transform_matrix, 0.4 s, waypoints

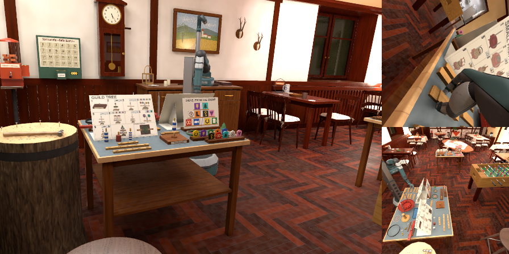R 57 -534 786, -33 -17 -93, 44 -90 0, 10, tips 15 30 124, 15 66 125, 6 45 63. Base. Camera 507 -2951 1311, -18 95 -25, 98 20 5
matrix: 0.835 0.442 -0.328 0.057 0.410 -0.897 -0.165 -0.534 -0.368 0.003 -0.930 0.786; gripper: 0.010; thumb: 0.015 0.030 0.124; index: 0.015 0.066 0.125; middle: 0.006 0.045 0.063
base: 0.000 0.000 0.000

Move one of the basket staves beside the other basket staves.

matrix: 0.835 0.443 -0.327 0.057 0.411 -0.896 -0.165 -0.534 -0.366 0.003 -0.931 0.786; gripper: 0.018; thumb: 0.015 0.024 0.124; index: 0.015 0.070 0.125; middle: 0.006 0.044 0.063
